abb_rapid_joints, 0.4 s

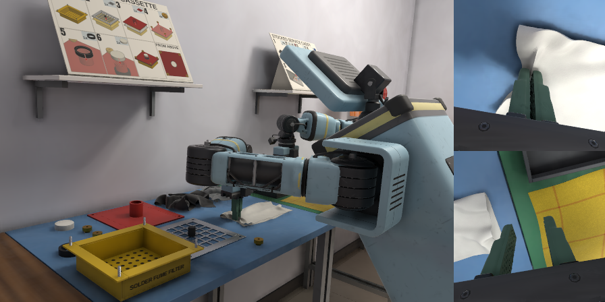R joints 134 41 -92 97 -82 95 -125, 543 -217 102, 0 -1 -100, 0 -100 1, 35. L joints 124 25 -93 96 90 -87 71, 526 86 14, 0 0 -100, 1 -100 0, 2. Torso joints 304. Base. Camera -237 998 410, 66 -74 -15, -74 -67 4
T_ROB_R: MoveAbsJ [134.0,41.5,-91.9,96.7,-82.0,94.6,-124.8], vmax, fine, tool0;
T_ROB_R: g_MoveTo 34.6;
T_ROB_L: MoveAbsJ [124.3,25.1,-93.4,95.6,90.3,-86.5,70.9], vmax, fine, tool0;
T_ROB_L: g_MoveTo 2.3;
Set_torso [303.7];
Set_base [0.0,0.0,0.0];

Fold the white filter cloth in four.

T_ROB_R: MoveAbsJ [134.0,41.5,-91.9,96.7,-82.0,94.7,-124.7], vmax, fine, tool0;
T_ROB_L: MoveAbsJ [124.7,25.0,-93.1,95.8,90.8,-87.1,71.2], vmax, fine, tool0;
T_ROB_L: g_MoveTo 0.0;
Set_base [-0.2,0.2,0.0];
